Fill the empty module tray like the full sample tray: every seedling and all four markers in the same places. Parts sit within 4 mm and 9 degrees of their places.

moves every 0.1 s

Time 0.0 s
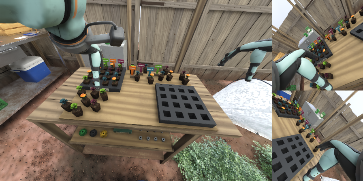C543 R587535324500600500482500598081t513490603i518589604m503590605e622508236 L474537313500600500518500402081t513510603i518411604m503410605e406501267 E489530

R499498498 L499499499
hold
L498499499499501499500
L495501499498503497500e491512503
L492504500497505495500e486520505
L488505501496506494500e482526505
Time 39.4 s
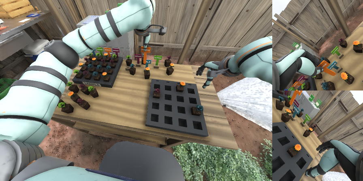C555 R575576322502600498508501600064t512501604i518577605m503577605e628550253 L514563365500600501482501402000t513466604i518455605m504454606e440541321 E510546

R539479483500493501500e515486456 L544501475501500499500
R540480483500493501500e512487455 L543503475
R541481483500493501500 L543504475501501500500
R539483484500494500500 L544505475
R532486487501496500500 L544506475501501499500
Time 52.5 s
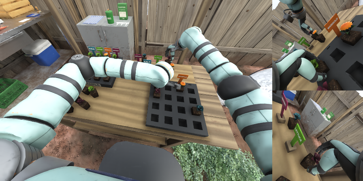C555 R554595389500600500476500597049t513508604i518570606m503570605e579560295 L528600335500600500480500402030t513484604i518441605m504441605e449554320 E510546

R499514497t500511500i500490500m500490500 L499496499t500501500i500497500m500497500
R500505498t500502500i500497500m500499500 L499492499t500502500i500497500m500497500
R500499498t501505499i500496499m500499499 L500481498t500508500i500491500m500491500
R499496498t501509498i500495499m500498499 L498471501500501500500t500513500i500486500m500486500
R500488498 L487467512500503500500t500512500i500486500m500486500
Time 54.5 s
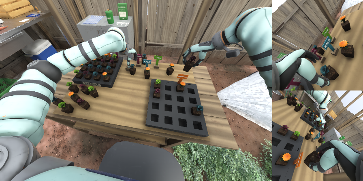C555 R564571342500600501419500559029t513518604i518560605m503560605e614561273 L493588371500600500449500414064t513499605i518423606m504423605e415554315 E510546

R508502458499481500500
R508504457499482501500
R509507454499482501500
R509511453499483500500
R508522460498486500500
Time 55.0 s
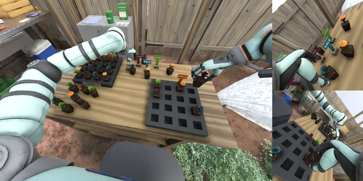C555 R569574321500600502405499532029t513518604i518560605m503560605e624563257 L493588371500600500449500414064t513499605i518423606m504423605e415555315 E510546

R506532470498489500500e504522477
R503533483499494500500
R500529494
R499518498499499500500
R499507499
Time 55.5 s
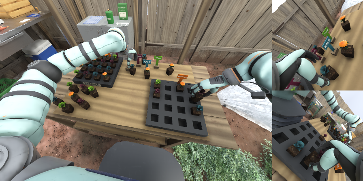C555 R571590310500600500402500519029t513518604i518560605m503560605e625573249 L493589371500600500449500414064t513499605i518423606m504423605e415555315 E510546

hold
hold
hold
R499505499
R499513499
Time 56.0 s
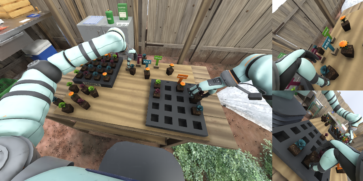C555 R571593310500600500402500519029t513518604i518560605m503560605e625574248 L493589371500600500449500414064t513499605i518423606m504423605e416555315 E510546

R499515499
R500514499
R500511499
R499507499
R499502499
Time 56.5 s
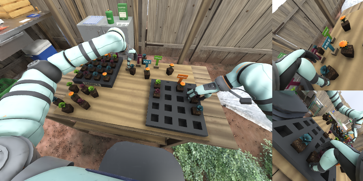C555 R571600310500600500402500519029t513518604i518560605m503560605e623579246 L493589371500600500449500414064t513499605i518423606m504423605e415555315 E510546

hold
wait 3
Rt502510498i499494499
hold
R500498500
hold
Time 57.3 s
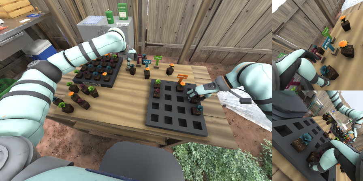C555 R571600311500600500402500519029t514519604i517560605m503560605e623579247 L493589371500600500449500414064t513499605i518423606m504423605e416555315 E510546

hold
R499499499t500507499i500495500m500497500 L499510498t500498500i500502500m500503500
Rt500502500i500498500m500499500 L498522497500499500500t500492500i500508500m500508500
Rt500499500i500501500m500501500 L498526497t500488500i500511500m500512500
R499498499t500499500 L498524498t500489500i500511500m500512500
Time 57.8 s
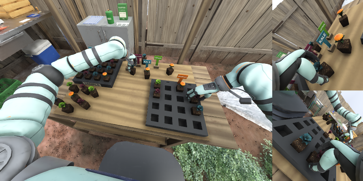C555 R571600311500600500402500519032t514517604i517561605m503561605e623579247 L492598370500600500450500413046t513491605i518431606m504432605e415559315 E510546

R500496499t500499500i500502500m500502500 L499515499t500489500i500512500m500512500
R500492499t500498500i500503500m500503500 L500505499t500490500i500505500m500505500
R499481499t500494500i500506500m500506500e501493506 L500499499500499500500t500497500i500506500m500505500
R499470500500501500500t500489500i500511500m500511500 L499496498t500501500i500502500m500501500
R497460506500505500500t500487500i500513500m500513500 L499488499500500500500t500497499i500505499m500503499
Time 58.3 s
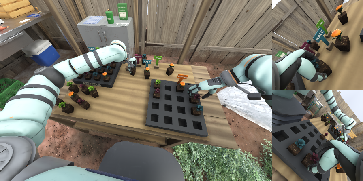C554 R571590311500600500402500520049t513509605i518570606m503570605e624575249 L492600370500600500451500413033t513485605i518440606m504440606e415561314 E510546

R495456514500510500500 L500477499t501491498i500506499m500503499
R492465525500515500500t499495500 L502465495t501489498
R489478533500518500500 L507457490500499500500t501488498i499507498m500505499
R489488536501518500500e486498528 L516462480500497500500i499508498
R489494535501518500500e484502526 L525471469500496500500
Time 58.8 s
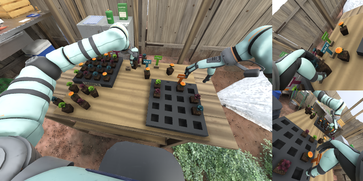C555 R567577325500600499411500545063t513501605i518577605m503577605e622565261 L496584366500600500452500412029t513483604i517442605m503441605e417551316 E510546

R489497533501519500500 L530480463500496500500
R490499532501519500500 L532486461500496500500
R490502532501519500500 L533491459499495500500
R489504533501519500500 L533494459499494500500
R489506534501519500500 L533497460500494500500
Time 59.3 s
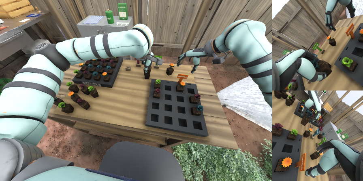C555 R561578346500600499435501576063t512501605i518577605m503577605e614564273 L515577342499600500462500408029t513483604i517442605m503442605e430543320 E510546

R489507534501518499500 L533498460500494499500
R488509537501518499500 L533500460499494499500
R487512538501518500500 L533501459499495500500
R488515533501515500500 L532502460500495500500e545489496
R491515525501511499500 L532504460500494499500
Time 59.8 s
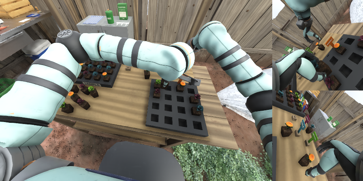C555 R555583364500600499459501591063t512501605i518577605m503577605e601564284 L532578323499600500471500404029t513483604i517442605m503442605e453534320 E510546

R495510514502506499500 L532506459499495499500
R498505504 L532507460499496500500
R499502499 L532510461500496500500
L529514463500496499500e542503482
R499499499500500500500 L520518474e529512487
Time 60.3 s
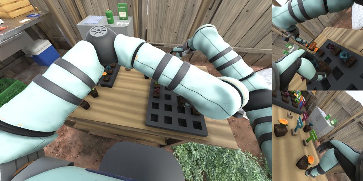C555 R554587368500600500464500593063t512501605i518577605m503577605e598565286 L549584302499600500480500402029t513483604i517442605m503442605e478530311 E510546

R498499499e496503501 L510519486500499499500t499489498e516515493
L502513494
L499505498
hold
L499499499
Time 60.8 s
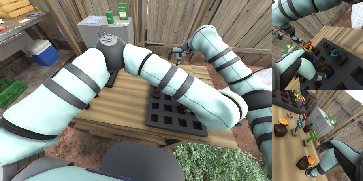C555 R554587368500600500464500593063t512501605i518577605m503577605e597566286 L553591298500600500481500402029t512483604i517442605m503442605e483534309 E510546

hold
hold
L498505500
L498512501
L499515500
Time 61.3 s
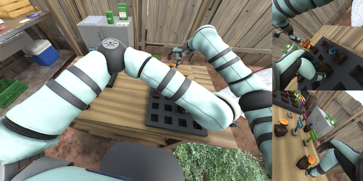C555 R554587368500600500464500593063t512501605i518577605m503577605e597566286 L552595299500600500481500402029t512483604i517442605m503442605e483536310 E510546

L499514499t502489498
R499498499 L499511499
L499507499
L499503499
hold
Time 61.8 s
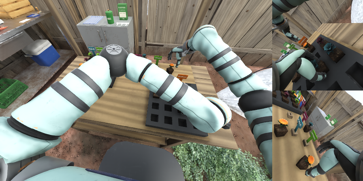C555 R554587368500600500464500593063t512501605i518577605m503577605e597566286 L553600299500600500481500402029t513483604i517442605m503442605e483540309 E510546

hold
R498511498500501500500t500502500i500498500m500497500 Lt500491498i500505499m500503499
R497524498t500508500i500492500m500491500 L498499499t500497500i500502500m500501500
R498529498t500512500i500488500m500488500 Lt500501500i500499500m500499500
R498527498t500511500i500488500m500488500 L499498499t500501500i500499500m500499500
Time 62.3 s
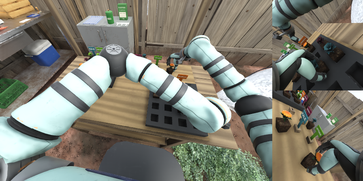C555 R554596368500600500465500594049t513508605i518570605m503569605e597571284 L552600299500600500481500402030t513484605i518441605m503441605e483540310 E510546

R498517498t500510500i500488500m500488500 L499496499t500502500i500498500m500498500
R499506499t500509500i500495500m500495500 L499493499t500502500i500498500m500497500
R499499499t500503500i500495500m500496500 L498482499t500505500i500494500m500493500
R499495498t500500499i500498500m500499500 L495472500t500510500i500489500m500489500e495486502
R499488499t500504499i500495499m500498499 L481469505t500513500i500485500m500485500
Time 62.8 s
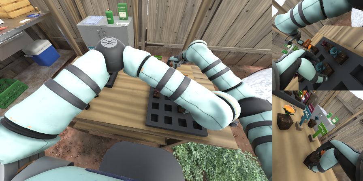C555 R554600368500600500465500594032t513515605i518560606m503560605e597573283 L551592299500600500480500402048t513492605i518431606m503431606e482535310 E510546

R499479499t501510498i500494498m500497499 L466470511500501500500t500509500
R497466497500502500500 L456476515500502500500
R496457493500504500500t501511498i500493499m500496499 L452481516500502501500e452493516
R494459481500507500500 L451484516500502501500
R492466468500510500500m501495499 L452486516500503501500
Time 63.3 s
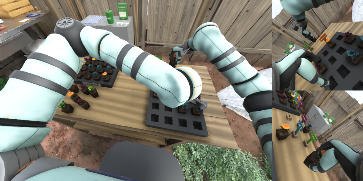C555 R552582362500600500473500596029t513517604i518558605m503559605e600565284 L527581308501600500477500403064t513499605i518423606m503422605e459527318 E510546

R489476458500512500500 L451487516500503501500
R488486453499514500500 L450487516500503501500e440507502
R487495452499515500500 L451488517500503501500
R486500452499515500500 L450490518500503501500
R487505452499514500500 L450490517500503501500
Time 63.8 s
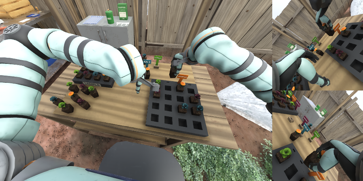C555 R546578337500600501499499600029t513517604i518558605m504558605e608558280 L501575318500600500470500405064t513499605i518423606m503422605e425529318 E510546

R487509452499514500500 L450490517500503501500
R488514453498513500500e500490501 L451490517500503501500e441512474
R489519458498511500500e497495503 L451491516500503500500
R492522471499507500500 L452491516500503500500
R496522484499504500500 L452491516500503501500
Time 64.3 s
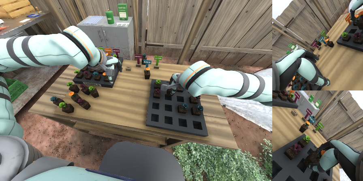C554 R541588317500600501518499598029t513517604i518558605m504558605e610554280 L474570328501600500464500407064t513499605i518423606m503422605e394534302 E510546

R499515493 L452491517500503501500
R500506497 L452491517500503501500
R500501498 L452491516500503501500
L452491516500503501500
R500499499 L452492516501503500500
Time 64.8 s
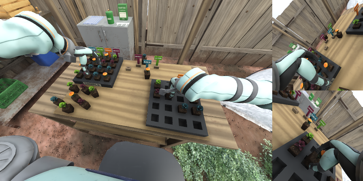C554 R540591317500600500519500598029t513517604i518558605m504558605e609556280 L447566337500600499459499409064t513499605i518423606m503422605e377527277 E510546

L454492516501502500500
L462493513500501501500
L473495509500501501500
L486497504
L496498500
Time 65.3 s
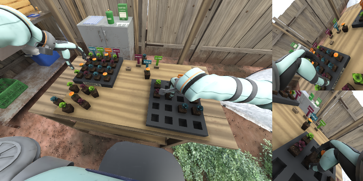C554 R540591317500600500519500598029t513517604i518558605m504558605e609556280 L432564343500600500457500409064t513499605i518423606m503422605e374521265 E510546

hold
hold
hold
hold
R502499499 L502499498
hold
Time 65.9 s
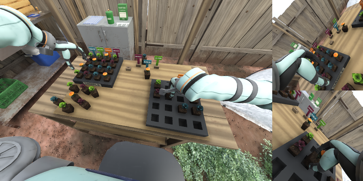C554 R541591317500600500519500598029t513517604i518558605m504558605e609556280 L432564343500600500457500410064t513499605i518423606m503422605e374521265 E510546

L502498499
hold
hold
R500505499
R500512500
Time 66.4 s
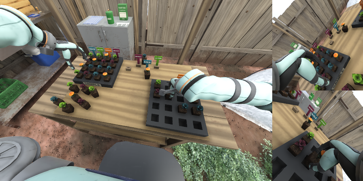C554 R541593317500600500519500598029t513517604i518558605m504558605e610557280 L432564343500600500457500410064t513499605i518423606m503422605e374521266 E510546

R501515499
R501515499
R501511499501499500500
R501506498
R500502498500500500500
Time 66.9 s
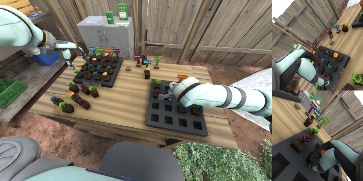C554 R541600317500600500518500598029t513517604i518558605m504558605e610564278 L432564343500600500457500409064t513499605i518423606m503422605e374521266 E510546

R500500499
hold
hold
Rt501508499i500495499m500497499 L511499505
R501499499t500503500i500498500m500499500 L522500513500499500500
Rt500499500i500501500m500501500 L533501521500498500500
